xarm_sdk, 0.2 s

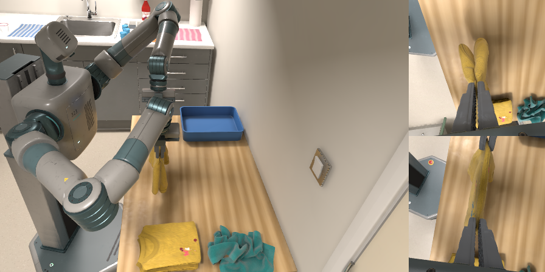R 469 -96 1056, -9 29 -95, 96 28 0, 6. L 422 56 1054, 8 -30 -95, 96 28 0, 5. Base. Camera 704 -914 1798, -7 79 -61, 98 16 8
right.set_servo_cartesian([469.3, -95.9, 1055.5, -179.8, -17.7, 106.2])
right.set_gripper_position(42)
left.set_servo_cartesian([422.5, 56.1, 1054.1, -179.9, 17.9, 106.2])
left.set_gripper_position(31)
base.move(0.0, 0.0, 0.0)

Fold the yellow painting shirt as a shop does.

right.set_servo_cartesian([467.1, -72.3, 1048.7, -179.9, -17.9, 106.2])
right.set_gripper_position(33)
left.set_servo_cartesian([420.3, 79.8, 1047.4, -180.0, 17.6, 106.2])
left.set_gripper_position(19)
